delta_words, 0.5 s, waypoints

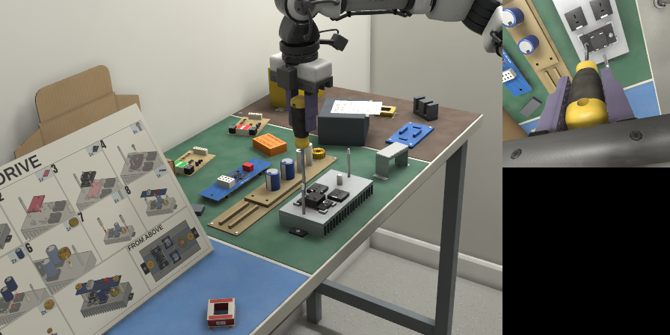R 59 495 1128, 0 100 0, 68 0 -73, 31. Base. Camera 697, -3 46 89, 100 7 0

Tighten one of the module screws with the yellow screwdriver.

R left 2 up 1 ccw 55 close 9
